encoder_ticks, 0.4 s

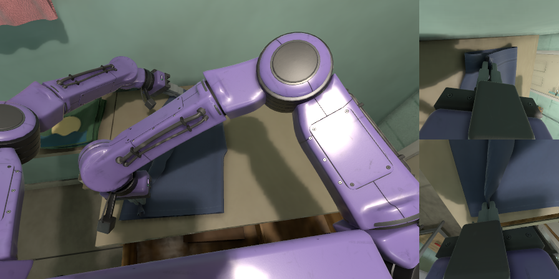R joints 110 -12 71 97 -49 -78 127, 294 152 865, 0 0 -100, -5 -100 0, 4. L joints 93 18 58 53 -5 -47 0, 682 30 852, 21 -70 -68, -27 -71 65, 8. Torso joints 699. Base. Head -8 58. Camera 119 -9 1400, 53 -7 -85, -14 -99 0
3303,1906,2861,3152,1488,1162,3493,4,3107,2248,2702,2655,1994,1511,2046,8,699,0,0,2048,1958,2707

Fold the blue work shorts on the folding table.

3294,1904,2853,3152,1466,1184,3491,0,3223,2161,2537,2706,1914,1584,2219,4,699,0,0,2048,1958,2707
